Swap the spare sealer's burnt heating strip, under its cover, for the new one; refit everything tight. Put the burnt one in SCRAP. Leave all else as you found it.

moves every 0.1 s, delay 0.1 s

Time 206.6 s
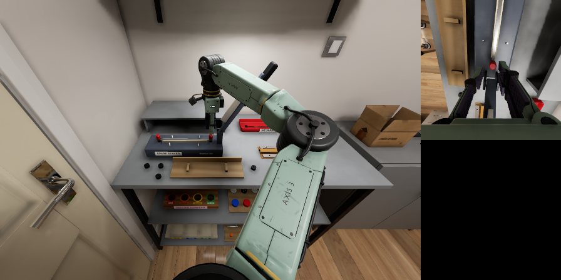C539 R501590390499600500491500600031e551549315 E500538

R508489443
R509498437500501500500
R509500436
R509501435499501500500
R510501436
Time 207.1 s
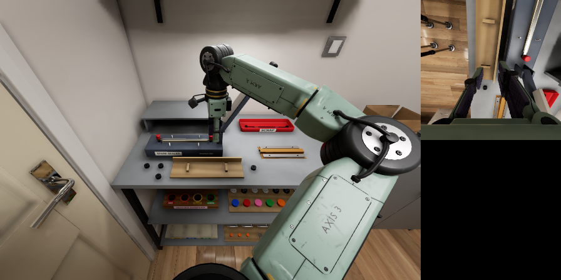C539 R505585362500600502492499600031e565546298 E500538

R512501436498501501500
R520501443498501501500
R534501457
R546500478498501500500e519514458
R551500507e508500469
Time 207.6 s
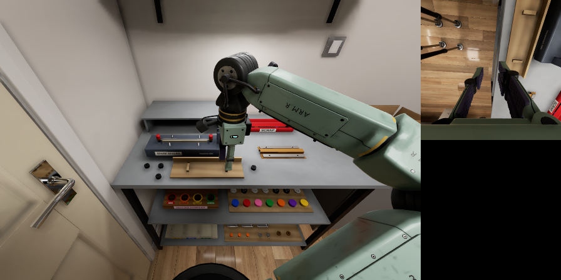C539 R515585332500600501494499600031e580549273 E500538

R552501529499501500500e502497486
R548501540e500502505
R548501545500501500500
R546501546500501499500
R545501546500501499500
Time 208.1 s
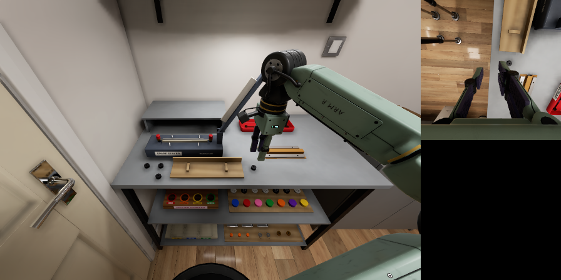C539 R541584345499600500496500600031e581551269 E500538

R545501546501501499500
R546501547501501499500
R546501547501501499500
R546501547501501499500
R545503546
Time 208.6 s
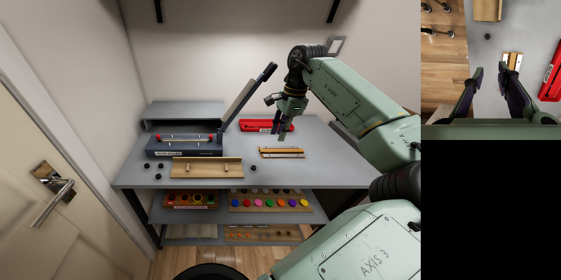C539 R566584369499600499498501600031e577553285 E500538

R540510541501501499500
R531529531
R521548521501501498500
R511560511501501498500
R503559505
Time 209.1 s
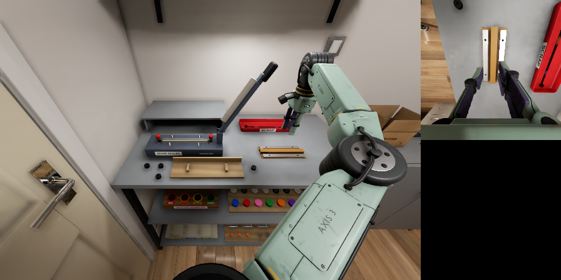C539 R585599387499600499500501600031e570562301 E500538

R500548501
R500533500
R500516500
hold
hold
